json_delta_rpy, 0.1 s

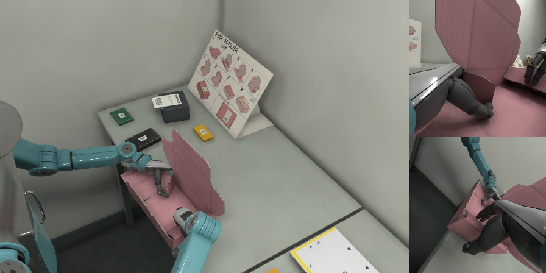R 508 -94 51, 11 10 -99, 2 100 10, 72, tips 15 6 125, 21 92 126, 4 94 125. L 563 98 19, 2 -85 -53, -92 19 -34, 57, tips 22 -12 120, 21 -84 125, 4 -84 125. Base. Camera 224 -707 1037, 37 65 -66, 87 -49 0

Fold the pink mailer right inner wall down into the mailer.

{"right": {"position": {"x": 0.9, "y": 0.8, "z": 0.0}, "rotation": {"roll": 0.0, "pitch": -0.3, "yaw": 1.4}, "grip": 0.74, "index": {"index_x": 0.1, "index_y": -1.1, "index_z": -0.1}}, "left": {"grip": 0.67}}
